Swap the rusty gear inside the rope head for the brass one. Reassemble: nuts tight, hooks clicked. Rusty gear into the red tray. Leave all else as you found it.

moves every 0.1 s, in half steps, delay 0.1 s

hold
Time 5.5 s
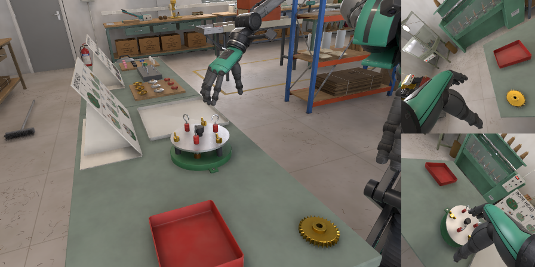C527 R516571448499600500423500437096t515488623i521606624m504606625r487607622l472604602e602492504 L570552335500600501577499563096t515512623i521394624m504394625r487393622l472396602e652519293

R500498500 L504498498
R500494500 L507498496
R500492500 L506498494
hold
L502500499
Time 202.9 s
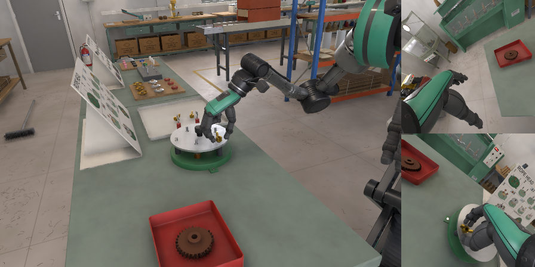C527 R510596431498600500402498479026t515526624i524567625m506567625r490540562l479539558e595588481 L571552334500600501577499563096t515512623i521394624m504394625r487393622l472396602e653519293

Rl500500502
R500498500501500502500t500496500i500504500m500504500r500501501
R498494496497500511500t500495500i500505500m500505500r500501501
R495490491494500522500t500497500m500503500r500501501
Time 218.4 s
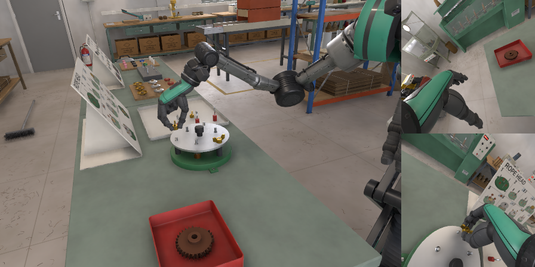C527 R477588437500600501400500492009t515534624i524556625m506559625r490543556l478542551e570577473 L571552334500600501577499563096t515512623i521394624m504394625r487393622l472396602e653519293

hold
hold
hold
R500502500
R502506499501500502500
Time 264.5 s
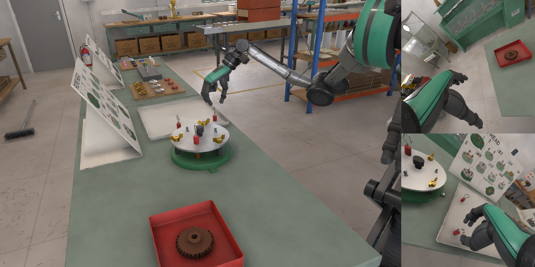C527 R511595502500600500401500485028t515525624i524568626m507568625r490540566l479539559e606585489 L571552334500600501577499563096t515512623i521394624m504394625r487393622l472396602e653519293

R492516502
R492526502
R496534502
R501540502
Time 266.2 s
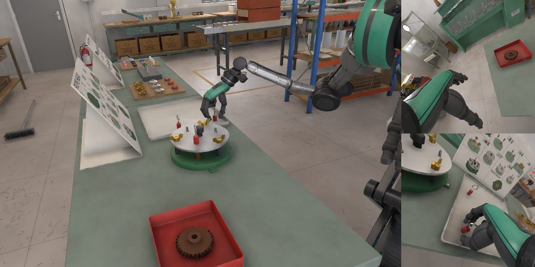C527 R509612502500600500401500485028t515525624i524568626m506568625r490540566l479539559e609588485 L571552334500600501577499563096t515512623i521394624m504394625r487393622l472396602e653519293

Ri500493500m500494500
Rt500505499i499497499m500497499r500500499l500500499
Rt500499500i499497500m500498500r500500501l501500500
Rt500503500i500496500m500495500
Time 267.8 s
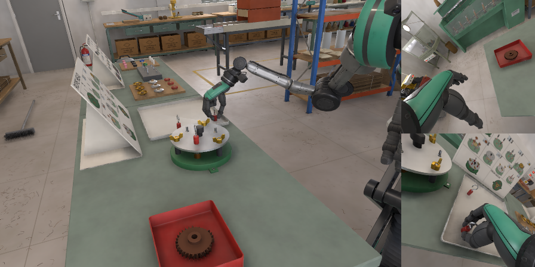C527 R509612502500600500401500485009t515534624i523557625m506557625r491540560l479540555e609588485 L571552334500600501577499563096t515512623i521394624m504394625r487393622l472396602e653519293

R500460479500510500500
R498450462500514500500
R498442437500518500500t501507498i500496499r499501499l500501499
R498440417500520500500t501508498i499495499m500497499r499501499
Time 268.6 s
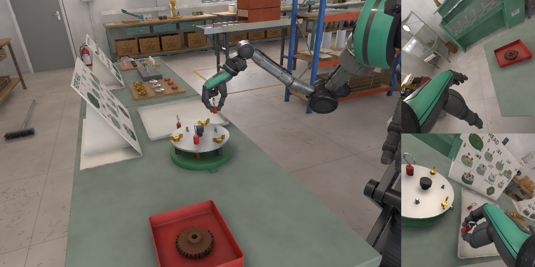C527 R509593480500600500400500505008t515534624i524557626m506557625r490542557l478542552e604589482 L572552334500600501577499563096t515512623i521394624m504394625r487393622l472396602e653519293

R498464392498518501500t501509497
R496468393497520499500
R498476403499524498500
R497484420500526500500
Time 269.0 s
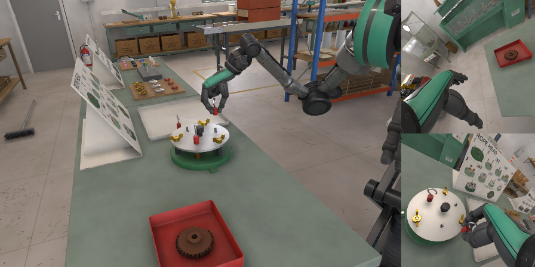C527 R508586458500600500402500519008t515534624i524557625m506557625r490543556l478542551e595589479 L572552334500600500577499563096t515512623i521394624m504394625r487393622l472396602e653519293

R498500454500518500500
R496514488
R497516506
R498510508t500506499i499496499m500499500
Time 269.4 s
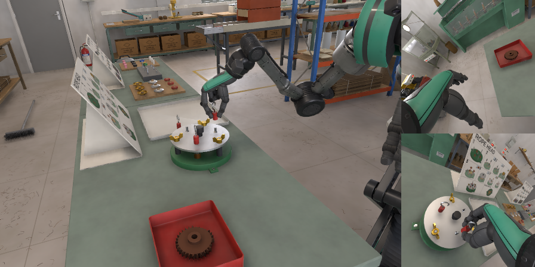C527 R507585447500600501405500531008t515534624i524557625m506557625r490543556l478542551e588588476 L571552334500600501577499563096t515512623i521394624m504394625r487393622l472396602e653519293

R499504503
R500502500
Rt501506498m500498499
hold
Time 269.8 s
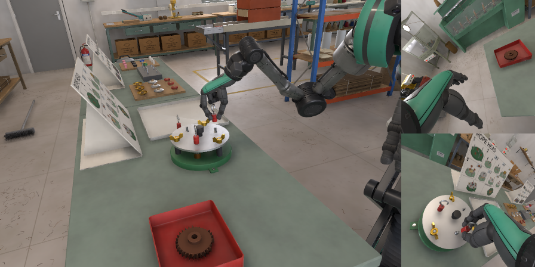C527 R507587448500600500405500531008t514534624i524557626m506558625r490543556l478542551e590589476 L571552334500600501577499563096t515512623i521394624m504394625r487393622l472396602e653519293

hold
R500500500498500501500
R502504499499500503500
R504508498499500503500
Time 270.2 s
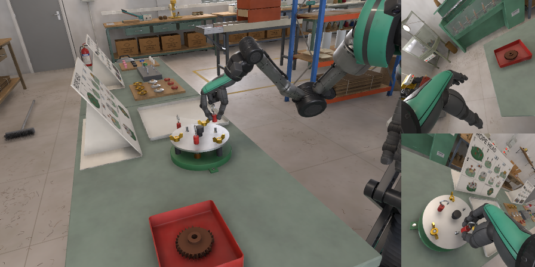C527 R507587448500600500405500531008t514534624i524557626m506557625r490543556l478542551e590589476 L571552334500600501577499563096t515512623i521394624m504394625r487393622l472396602e653519293

R503510496499500503500
R503512496497502504500
R503512496498500505500
R504510498
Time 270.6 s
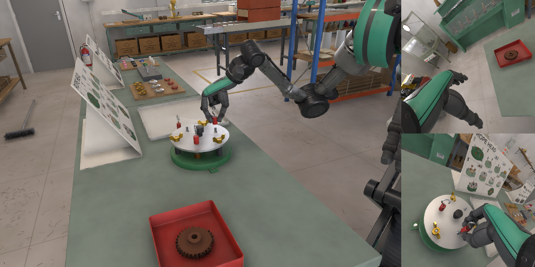C527 R507589447498600499405498531008t514534624i524557626m506557625r490543556l478542551e592590475 L571552334500600501577499563096t515512623i521394624m504394625r487393622l472396602e653519293

R502508499499500503500
R500508500
R500506500
R500504500
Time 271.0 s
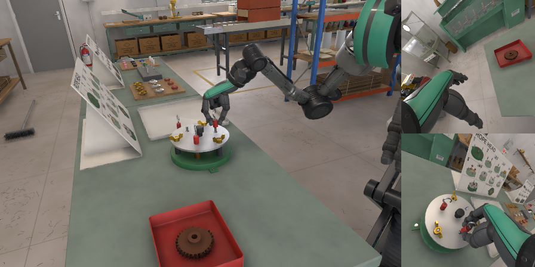C527 R508591447496600498405496531008t514534624i524557626m506557625r490543556l478542551e595591475 L571552334500600501577499563096t515512623i521394624m504394625r487393622l472396602e653519293

R500504500
R500506500
R500508500
R500508500
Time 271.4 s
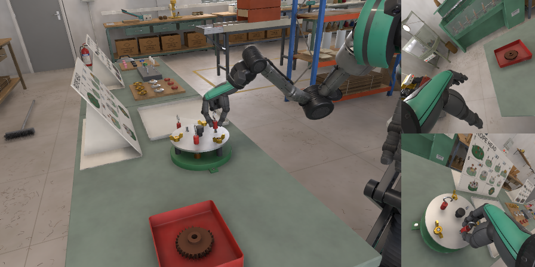C527 R508592447496600498405496531008t514534624i524557626m506557625r490543556l478542551e596591475 L571552334500600501577499563096t515512623i521394624m504394625r487393622l472396602e653519293

R502510499t502506498i498495498
R502510499t502504499i499497499
Rt500501500i500499500m500499500
Rt499500500i501501500m500501500
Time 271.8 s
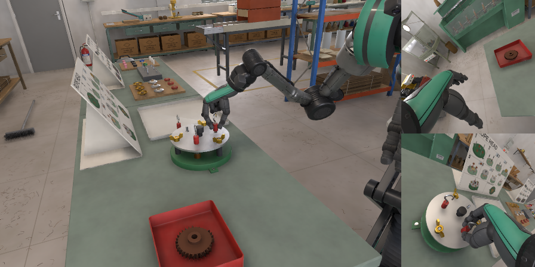C527 R508595447496600499405496531008t515534624i524557626m506557625r490543556l478542551e597592475 L571552334500600501577499563096t515512623i521394624m504394625r487393622l472396602e653519293

Rt500499500i500501500m500502500
Rt500498500i500502500m500503500
Rt500498500i500502500
Ri500502500m500502500
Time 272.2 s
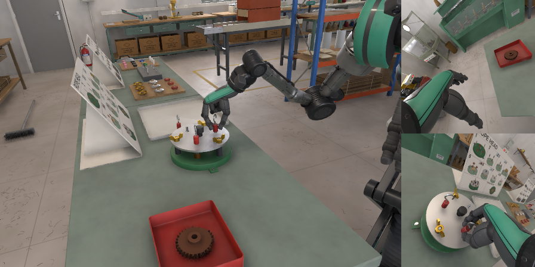C527 R508595447496600498405496531012t514532624i524559626m506559625r490543556l478542551e597592475 L571552334500600501577499563096t515512623i521394624m504394625r487393622l472396602e653519293

Rt501500500i500504500m500502500r500498502l500499501
Rr500498506l501498505
Ri499502500r500500505l500499504
Rr500500503l500499502
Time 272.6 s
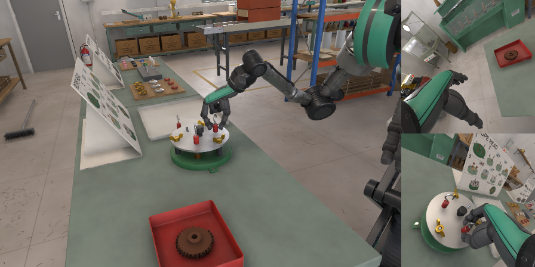C527 R508595447496600498405496531016t515531624i524563626m506562625r490541561l478540555e597592475 L571552334500600501577499563096t515512623i521394624m504394625r487393622l472396602e653519293

Rr500500502l501498503
Rr500500502
R500496500t500498500i500501499m500503500r500500502
R500484500r500500502l500500501
R500472500m500502500r500500502l500501501
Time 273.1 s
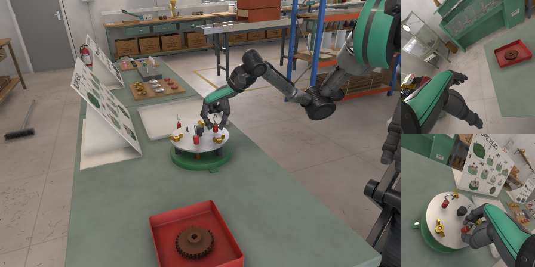C527 R508595447496600498405496531017t515531624i523563626m506563625r490541563l479538558e597592475 L571552334500600501577499563096t515512623i521394624m504394625r487393622l472396602e653519293

R500478500r500500502
Rl500501501
Rr500499501
Rt500502500i500499500m500497500l500500501
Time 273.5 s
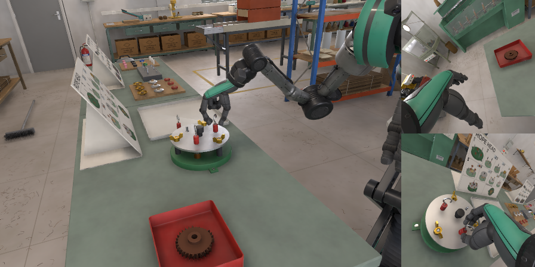C527 R508591447496600498405496531020t515529624i523564625m506565625r490540566l479539559e595591475 L571552334500600501577499563096t515512623i521394624m504394625r487393622l472396602e653519293

Rt500504500i500497500m500495500
Rm500495500
Rt500503501i500497501m500495500
Rt500503501i500497501m500496500
Rt500504500i500496500
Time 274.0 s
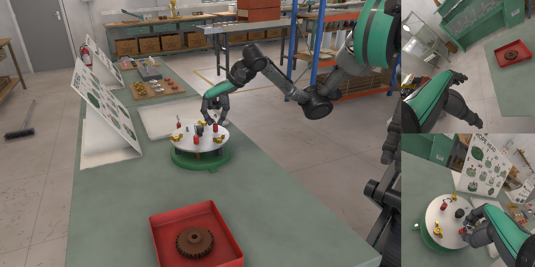C527 R508591447496600498405496531012t515533624i523561625m506559625r490540566l478539560e595591475 L571552334500600501577499563096t515512623i521394624m504394625r487393622l472396602e653519293

Rt500504499i500497499m500498499
Rt501508497i500496498m500496498r500500498l500500498
Rt500501500i500499500m500499500r499500500l501500500
R500506500t500502499m500499499
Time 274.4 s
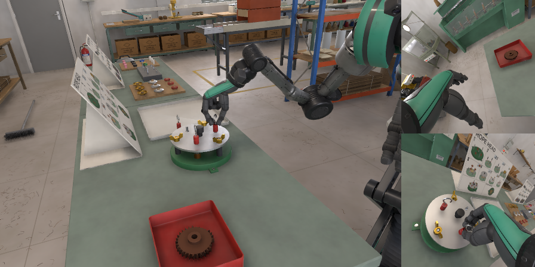C527 R508591447496600498405496531004t515538624i523557625m506557625r490540566l478539559e595591475 L571552334500600501577499563096t515512623i521394624m504394625r487393622l472396602e653519293

R500512500t500506499i499498500m500496499r500500499l500501499
R500518500t501508497i499497499m500496498r501500497l500500497
R500520500t501508498i499497499m500495498l501500497
R498524501r500500497l501501498
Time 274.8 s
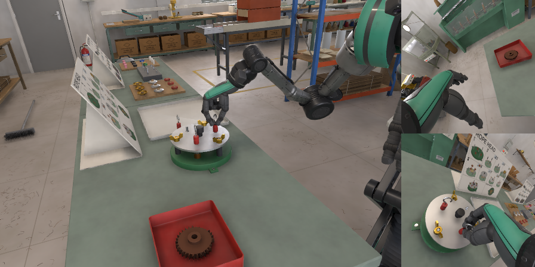C527 R508592447495600498405496531001t516540623i523556625m506557625r490540564l478539558e596591475 L572551334500600501577499563096t515512623i521394624m504394625r487393622l472396602e653519293

R498526501t500507498r500500497l501501498
R497526499l500500498
Rr500500497l500500498e508500507
hold
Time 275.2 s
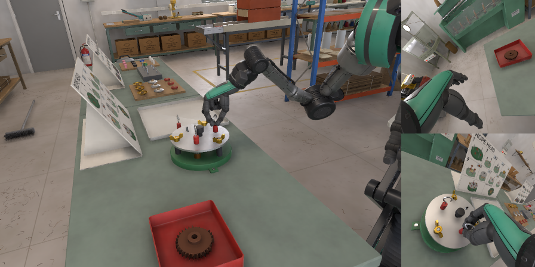C527 R508592447494600499405495532001t516541623i523556625m507558625r490540561l479540555e596592475 L572551334500600501577499563096t515512623i521394624m504394625r487393622l472396602e653519293

Rr500501497l500501498
R497522499t500506498i500498499
R497514499t500501499i500501499m499498498r500500501l500500501
R497504499t500496500i501503500m500500499
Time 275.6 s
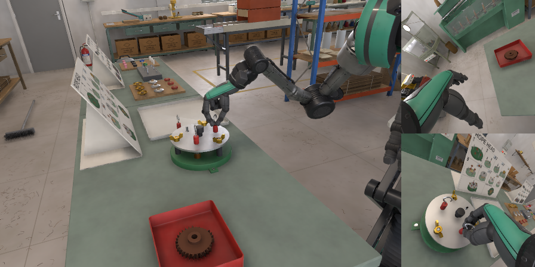C527 R508592447494600499405495532001t516541623i523556625m507558625r491541558l479541552e596591476 L572551334500600501577499563096t515512623i521394624m504394625r487393622l472396602e653519293

R497498499t499487502i501510501m500508500r500499506l500499506
R498488501t500485502i501511501m500510500
R500474500t500485502l500500503
R502456499t500494500i500503500m500503500r500500502l500500502
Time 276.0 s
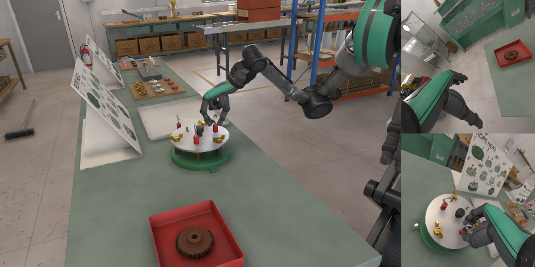C527 R507591447496600498405497531019t515531624i524564625m506564625r491540563l478540558e595591476 L571552334501600501577499563096t515512623i521394624m504394625r487393622l472396602e653519293

R502440499t500499500
R494434510500496500500i500501500m500501500r500500502
R468454542502482499500r499501501
R442484574503470496500
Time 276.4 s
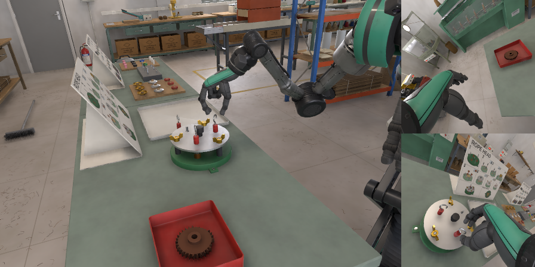C527 R507579448495600498404496529028t515525625i524568625m506568625r491540565l478540559e586587476 L572552334500600501577499563096t515512623i521394624m504394625r487393622l472396602e653519293

R430508590503470496500
R432520589502476499500
R435530585500480500500
R437534584500482500500
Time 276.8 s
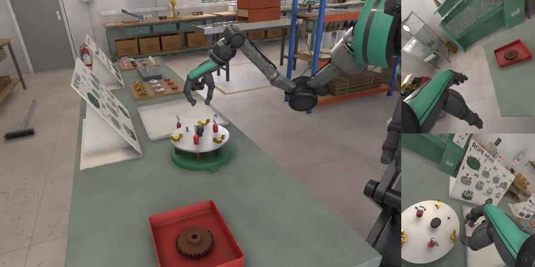C527 R495580464498600499401498512028t515525625i524568625m506568625r490540566l478540560e584584479 L571552334500600501577499563096t515512623i521394624m504394625r487393622l472396602e653519293

R435536585503482501500
R437538582503480501500
R446538572502476499500
R456536558502476499500
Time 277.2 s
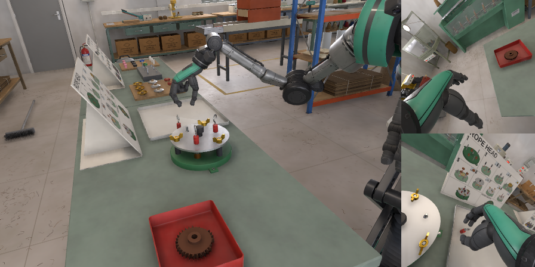C527 R482587480500600499400500498028t515525625i524568625m506568625r490540566l478540560e580579483 L572552334500600501577499563096t515512623i521394624m504394625r487393622l472396602e653519293

R470530537503484501500
R483526518
R492520507
R497514504
